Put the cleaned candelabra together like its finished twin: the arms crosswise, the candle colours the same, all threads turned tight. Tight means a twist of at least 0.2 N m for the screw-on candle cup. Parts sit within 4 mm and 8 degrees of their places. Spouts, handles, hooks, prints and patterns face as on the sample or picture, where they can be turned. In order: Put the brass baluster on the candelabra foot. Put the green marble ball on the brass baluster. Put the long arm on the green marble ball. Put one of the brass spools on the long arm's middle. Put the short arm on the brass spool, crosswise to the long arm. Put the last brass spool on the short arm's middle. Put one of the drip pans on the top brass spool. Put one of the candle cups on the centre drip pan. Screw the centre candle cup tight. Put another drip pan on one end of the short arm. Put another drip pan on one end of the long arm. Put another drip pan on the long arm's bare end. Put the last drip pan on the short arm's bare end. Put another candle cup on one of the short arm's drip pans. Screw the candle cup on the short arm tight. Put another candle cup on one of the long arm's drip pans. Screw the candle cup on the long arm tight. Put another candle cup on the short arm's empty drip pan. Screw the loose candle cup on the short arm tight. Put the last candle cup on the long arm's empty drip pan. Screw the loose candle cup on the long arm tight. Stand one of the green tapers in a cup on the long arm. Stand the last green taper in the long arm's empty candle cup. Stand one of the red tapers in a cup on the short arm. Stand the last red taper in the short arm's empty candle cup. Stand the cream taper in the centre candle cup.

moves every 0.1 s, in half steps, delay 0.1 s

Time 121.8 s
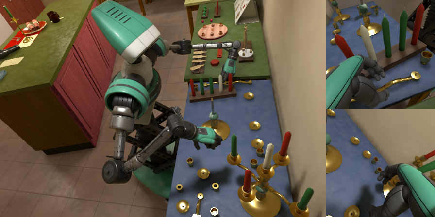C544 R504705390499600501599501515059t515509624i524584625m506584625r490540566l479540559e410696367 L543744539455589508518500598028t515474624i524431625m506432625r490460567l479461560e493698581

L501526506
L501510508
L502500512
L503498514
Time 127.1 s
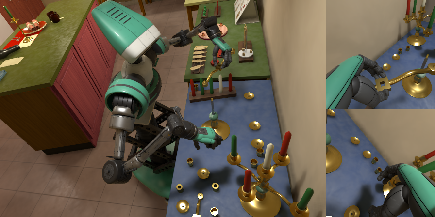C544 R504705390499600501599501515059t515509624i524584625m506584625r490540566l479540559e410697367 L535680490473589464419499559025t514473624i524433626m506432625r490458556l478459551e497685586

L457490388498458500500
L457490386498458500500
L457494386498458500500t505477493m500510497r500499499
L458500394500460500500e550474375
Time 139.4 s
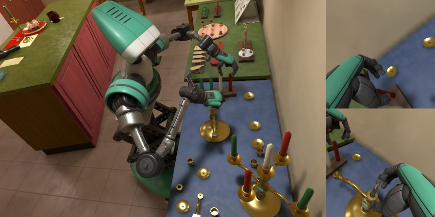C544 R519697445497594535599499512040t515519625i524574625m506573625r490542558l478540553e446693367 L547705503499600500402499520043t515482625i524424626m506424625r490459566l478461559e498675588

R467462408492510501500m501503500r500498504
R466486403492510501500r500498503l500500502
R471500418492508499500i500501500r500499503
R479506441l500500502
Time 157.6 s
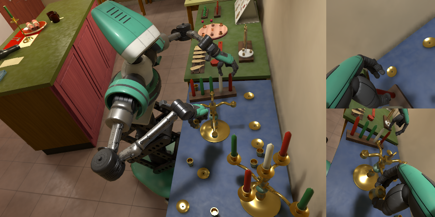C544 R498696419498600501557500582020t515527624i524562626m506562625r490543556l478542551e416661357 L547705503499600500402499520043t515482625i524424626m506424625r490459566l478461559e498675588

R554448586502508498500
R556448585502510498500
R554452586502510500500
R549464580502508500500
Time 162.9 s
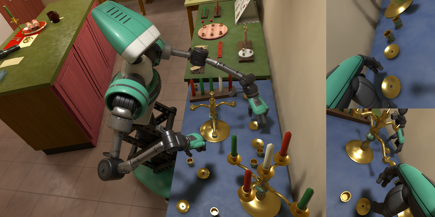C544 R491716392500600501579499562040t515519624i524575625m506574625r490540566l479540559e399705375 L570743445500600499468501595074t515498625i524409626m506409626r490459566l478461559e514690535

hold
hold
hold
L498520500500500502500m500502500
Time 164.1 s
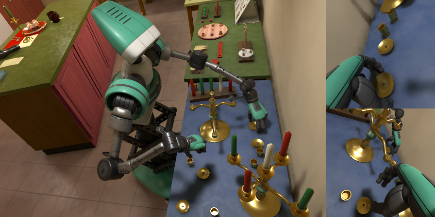C544 R491717391501600500579499561040t515519624i524575625m506574625r490540566l479540559e399705376 L570752444499600499469500595059t515491625i524415626m506419626r490459566l478461559e512693533

Lt500496500i500503500m500505500
Lt500501500i500504500m500501500
Li500504500
Li500505500
Li500506500
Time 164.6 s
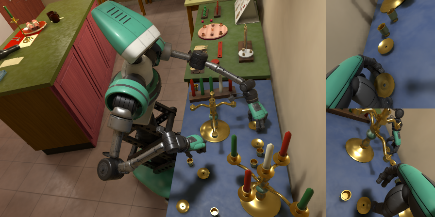C544 R491717391501600500579499561040t515519624i524575625m506574625r490540566l479540559e399705376 L570752444499600499469500595055t515490625i524420626m506422626r490459566l478461559e512693533

Li500506500
Lt500499500i500501500m500501500
Lt501493500i499502499m500503499
Lt501488500i499504499m500505499r500500497l501500498
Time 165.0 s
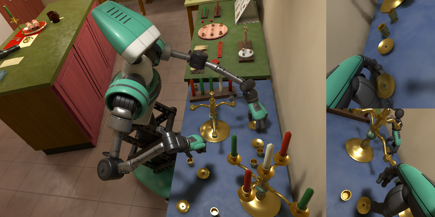C544 R491717391501600500579499561040t515519624i524575625m506574625r490540566l479540559e399705376 L570752444499600499469500595054t515492625i524424626m506422626r490459566l478461559e512693533

L500498500t501489499m500505499
Li500506499l501499497
Lt500492499r500500497
L500488500l500500498
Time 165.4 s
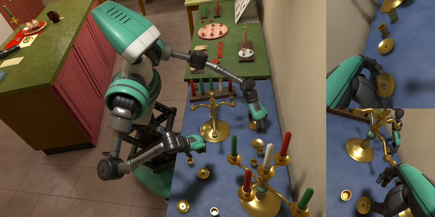C544 R491717391501600500579499561040t515519624i524575625m506574625r490540566l479540559e399705376 L570752444499600499469500595051t515489624i524423626m506424625r490459563l479461557e512693533

L500472500500498500500i499505499r500500497l500500498
L500448502500494500500r500500497l500500498
L496422503500490500500i499504500l500499498e515468526
L489402508500486500500e517460536
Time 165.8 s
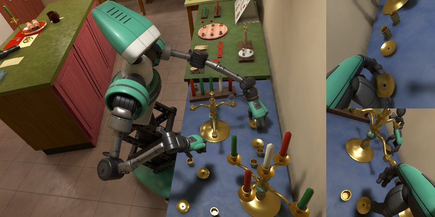C544 R491717391501600500579499561040t515519624i524575625m506574625r490540566l479540559e399705376 L570747445499600499467500594051t515490624i524424625m506424625r491460560l479460554e513692534

L484392513500484500500t501492500m500503499r499499499l500499499e516458542
L476392523500482502500l500499499
L467394530500482502500
L455402541500484502500r500499499
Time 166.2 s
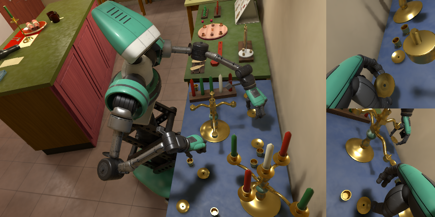C544 R491717391501600501579499561040t515519624i524575625m506574625r490540566l479540559e399705376 L567727447499600499457500590051t515490624i524424626m506424625r490459558l478459552e516684542

L444414551500484502500
L433422555500484502500
L424430552500484502500
L418430539500484502500e491472550
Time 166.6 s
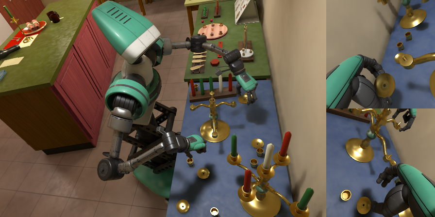C544 R491717391501600500579499561040t515519624i524575625m506574625r490540566l479540559e399705376 L557709457499600499447500585051t515490624i524424626m506424625r490458557l478458552e515679555

L414430520500482502500e497466527
L412428496502482502500
L414430473502484502500
L416434454500484502500
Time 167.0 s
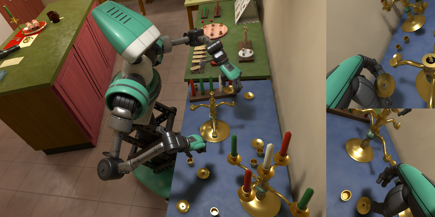C544 R491717392501600500579499561040t515519624i524575625m506574625r490540566l479540559e399705376 L540695462499600499437500577051t515490624i524424626m506424625r490458557l478458552e514673562

L418438442500484502500
L424452441500484500500
L433474445502486500500
L452492462500490500500
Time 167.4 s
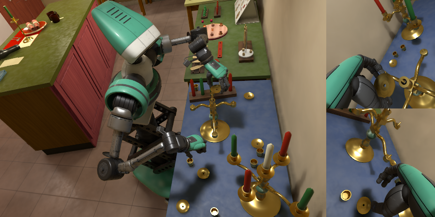C544 R491717391501600500579499561040t515519624i524575625m506574625r490540566l479540559e399705376 L524683452499600499429500570051t515490624i524424626m506424625r490458557l478458552e518666549

L476498480
hold
L500500502500500502500
hold
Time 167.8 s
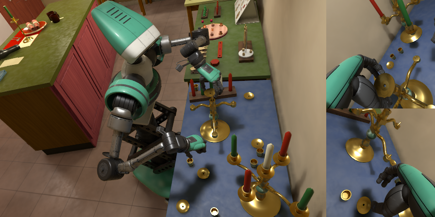C544 R491717391501600500579499561040t515519624i524575625m506574625r490540566l479540559e399705376 L518682447499600499425500567051t515490624i524424626m506424625r490458557l478458552e519664542

hold
L504514499t499492499
L506528499498500502500
L506534501
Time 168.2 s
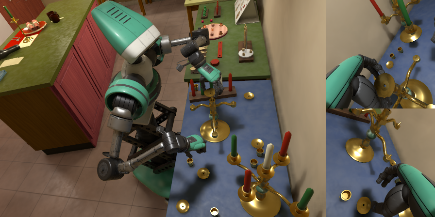C544 R491717391501600500579499561040t515519624i524575625m506574625r490540566l479540559e399705376 L518683447498600499425499567051t515490624i524424626m506424625r490458557l478458552e519665542

L502528502e498510513
L500528500
L498528500
L500522500t502492500
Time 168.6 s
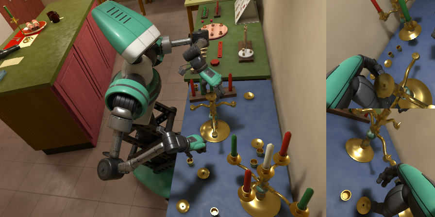C544 R491717391501600500579499561040t515519624i524575625m506574625r490540566l479540559e399705376 L519689447497600499425499566051t514490624i524424626m506424625r490458557l478458552e519667544

L500508500
hold
hold
R512472512500512500500t500499500i500501500m500501500 Lt500494500i500503500m500502500
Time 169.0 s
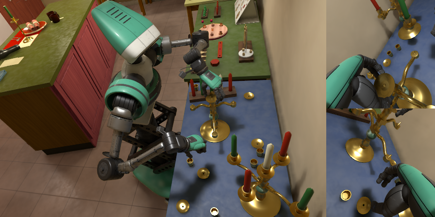C544 R491717391501600500579499561040t515519624i524575625m506574625r490540566l479540559e399705376 L519692447497600499425499566051t515490624i524424626m506424625r490458557l478458552e519669545

R527448528500526502500 Lt500498500i500501500m500501500
R549442546500534502500 Lt500501500i500499500m500499500
R564454560502538500500 L502496500t500501500i500499500m500499500
R569468565502538500500 L502486502t500502500i500498500m500498500
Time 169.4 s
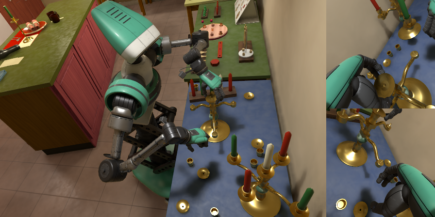C544 R496709396499600501587500550042t515518624i524576625m506575625r490540566l479540559e404700370 L518692447497600499425499566053t515491624i524423626m506423625r490458557l478458552e519669545

R567476565502536500500 L503474504t500503500i500497500m500497500
R559490554502532500500e561388454 L509472517500498500500t500505500i500493500m500493500r500500501l500501501
R548506540502530498500e558448481 L523478535500496500500t500509500i500487500m500488500r500500502l500502504
R542516531502528498500e562526505 L534484551500496500500t500505500i500490500r500502506l500501503
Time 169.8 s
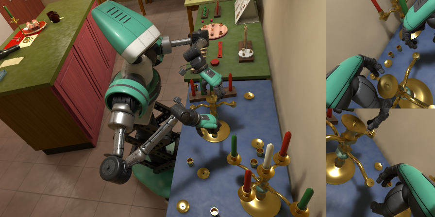C544 R509704408499600501596501527042t515518624i524576625m506575625r490540566l479540559e417679359 L519688448498600499425499566060t515494624i524419626m506419625r490458557l478459552e519667545

R531512525502518498500e551542511 L543484569500494500500t500501500l500500503
R515506514 L548486587502492500500r500500504l500500503
L549486599502492498500m500499500r500500502l500500502
L547486601502492498500r500500502l500500502
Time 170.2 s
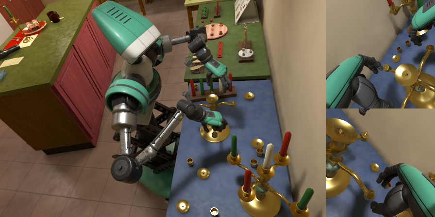C544 R515707413499600502599501515042t515518624i524576625m506575625r490540566l479540559e426683360 L528685461498600499422499563074t515498624i524409626m506410625r490460563l478460556e517667557

L543492604500492500500r500500502l501500501e459498589
L543494604500490500500r500500502e453496588
L543498604502490500500
L541502604502492500500l500501501
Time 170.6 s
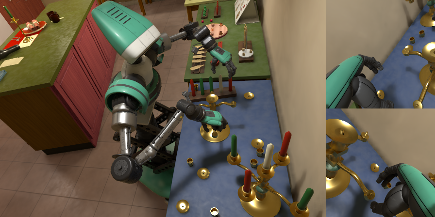C544 R515707413500600502599500515042t515518624i524576625m506575625r490540566l479540559e426683359 L538683481499600499419500558073t514497624i524409626m506409625r490460566l478460558e509668575

L538514595502492500500
L531524580502492500500
L519522549
hold
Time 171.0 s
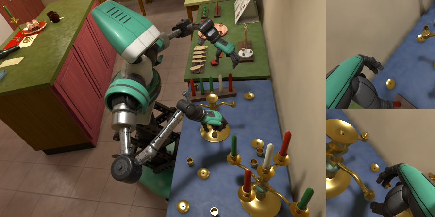C544 R515706413500600501599500515042t515518624i524576625m506575625r490540566l479540559e426683359 L545686500499600500415499553073t514497624i524409626m506409625r490460566l478461559e499668589

hold
L500500498
hold
hold
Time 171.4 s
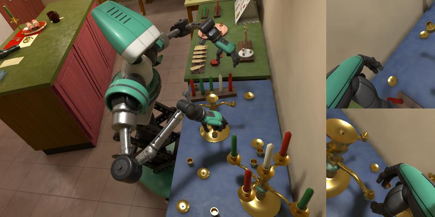C544 R515707413500600501599500515042t515518624i524576625m506575625r490540566l479540559e426683359 L547687503499600500415499553073t514497624i524409626m506409625r490460566l478461559e497669590

hold
R498500502
hold
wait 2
R504522501t500505500i500496500m500496500
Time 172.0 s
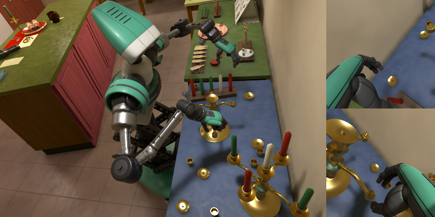C544 R515707413500600501599500515042t515518624i524576625m506575625r490540566l479540559e426683360 L547687503499600500415499553073t514497624i524409626m506409625r490460566l478461559e497669590

R506542501500498500500m500495500
R504552501t500505500i500496500
R502542502t500505500i500496500m500495500
R500526500t500504500i500496500m500495500
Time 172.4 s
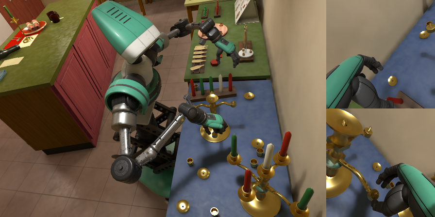C544 R516713414499600501599500516034t515523624i524572625m506571625r490540566l479540559e425684360 L547687503499600500415499553073t514497624i524409626m506409625r490460566l478461559e497669590

Rt500504500i500496500m500495500
Rt500502500i500496500m500495500
Rt500499500i500496500m500495500
Ri500496500m500495500
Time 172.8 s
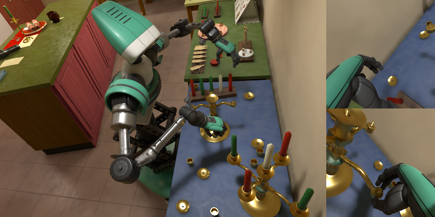C544 R516717414500600501599500516024t515527625i524567625m506565625r490540566l479540559e424685360 L547687503499600500415499553073t514497624i524409626m506409625r490460566l478461559e497669590

Ri500496500m500500499
Ri500496501m500501500
Ri500496500
Rt500502500i499500500
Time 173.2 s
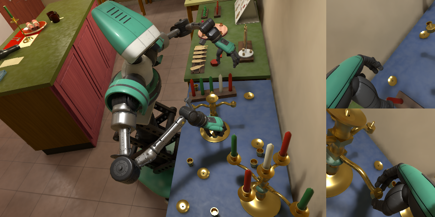C544 R516717414500600501599500516023t515525625i524563625m506564625r490540566l479540559e424685360 L547687503499600500415499553073t514497624i524409626m506409625r490460566l478461559e497669590

Rt500507499i499498499m500498499r500500499
Rr500500497l500500498
R502500500i500496499m500497499
R504500499t501507499i500495499m500496499r500500497l500500497
R506500501t501508498r500500497
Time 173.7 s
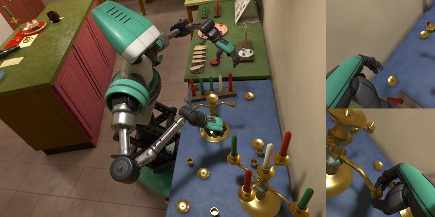C544 R516717414500600501599500516021t515527625i524563626m506563625r490540564l479540558e424685360 L547687503499600500415499553073t514497624i524409626m506409625r490460566l478461559e497669590

Rt501509498l501501498
Rr500500497l501501498
Rl501501498
Rr500501497l500500498
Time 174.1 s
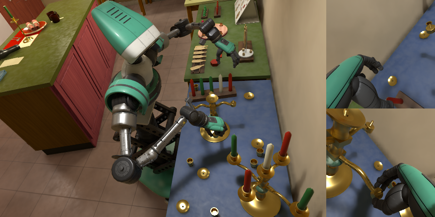C544 R517717414499600501599500516020t515527625i524562626m507563625r490540561l479541555e425686360 L547687503499600500415499553073t514497624i524409626m506409625r490460566l478461559e497669590

hold
R498500500r500501498l500500498
hold
R496500501
R498500500r500501499l500501499
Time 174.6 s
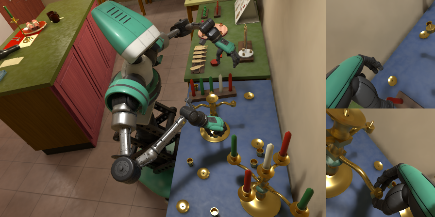C544 R517717414500600501599500516020t515527625i524562626m507563625r490541558l479541552e425686360 L547687503499600500415499553073t514497624i524409626m506409625r490460566l478461559e497669590

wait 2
Rt501504499i499498499m500498499
R500498500t501500500i500500501m500499500r500499500l500499500
Rt500499500i500501500m500501500
R500494500t500499500i500502500m500502500
R500484500t500498500i500502499m500503500
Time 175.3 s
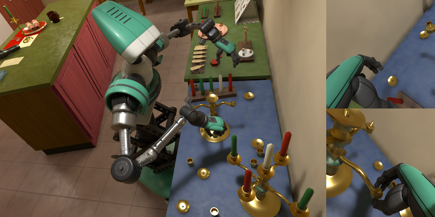C544 R516717414500600501599500516023t515525625i524563626m507563625r490541557l478541551e425685360 L547687503499600500415499553073t514497624i524409626m506409625r490460566l478461559e497669590

R500468500t500497500i500503500m500503500
R498446500t500492500i500510500m500509500r500500502l501500501
R498432500t500495500r500499506l501499505
R498440500
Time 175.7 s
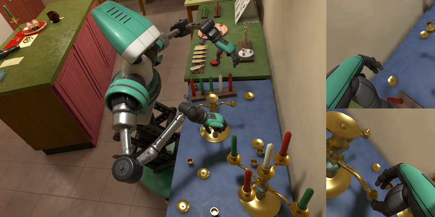C544 R516709414500600501599500516034t515521625i524570626m507570625r490541558l478541552e426685360 L547687503499600500415499553073t514497624i524409626m506409625r490460566l478461559e497669590

R500460500r500500503l500499503
R500482500t500501500r500500502l500500502
Rr500500502l500500502
hold
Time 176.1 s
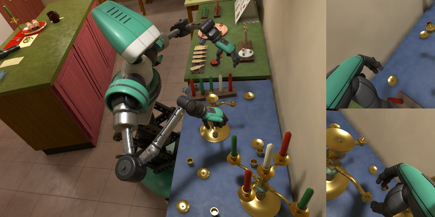C544 R516702414500600501599500516039t515520625i524574626m507574625r490540564l478539557e430684360 L547687503499600500415499553073t514497624i524409626m506409625r490460566l478461559e497669590

Rr500500502l500500502
hold
R500494500 L500494500
R498482500l501500501e498486502 L498482500500500498500e499496496
R498466500e496470503 L498466500e497486492
R498450498500500498500e495456505 L496450501e494474491
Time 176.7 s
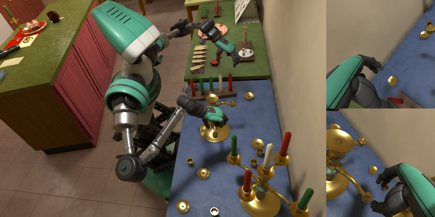C544 R516701414499600502599500516038t515520625i524574626m507574625r490540566l478539559e430684360 L547686503499600500415499553073t514497624i524409626m506409625r490460566l478461559e497669590

R498444498e499456506 L496442501e497470486
R498446500e499458506 L498444498e497468486
R500450500e501458506 L502450500e496466489
R502458500e497460507 L502460500e493468493
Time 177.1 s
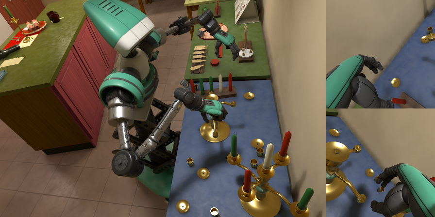C544 R516689414500600501599499516038t515520625i524574626m507574625r490540566l479539560e430675361 L546675503500600500415500553073t514497624i524409626m506409625r490460566l478461559e496663588

R502456500e497458507 L500458500e493466493
R500456500e497456507 L500456500e493464493
R498454500e497456505 L500454500e495464493
R500458500e497458505 L500460500e495468493
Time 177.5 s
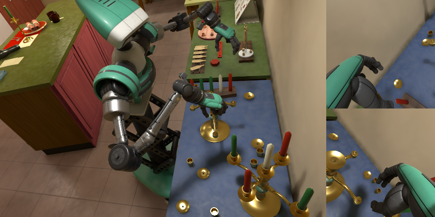C544 R516680414500600501599500516038t515520625i524574626m507574625r490540566l479539560e429667363 L546666503500600500415500553073t514497624i524409626m506409625r490460566l478461559e495656586

R502458500e499460504 L502458500e496470491
R502462500e499462504 L502462500e496472491
R500472500e495466505 L502474500e494478491
R500488500500500502500e492478503 Le495492493
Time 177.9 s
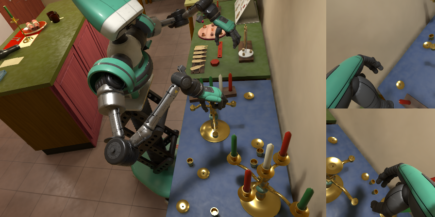C544 R516672414500600501599500516038t515520625i524574626m507574625r490540566l479539560e429658364 L547657503500600500415500553073t514497624i524409626m506409625r490460566l478461559e494649584

hold
hold
hold
hold
